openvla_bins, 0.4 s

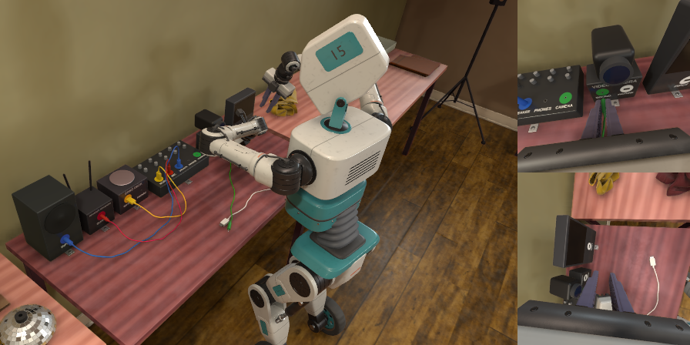R 31 -279 1868, -35 55 76, 72 68 -16, 26. L -167 -116 1920, -64 26 72, 58 -46 68, 10. Base. Camera 1180, 11 -78 -61

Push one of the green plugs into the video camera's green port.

128 128 128 128 128 128 52 121 125 131 128 128 128 0 128 128 128
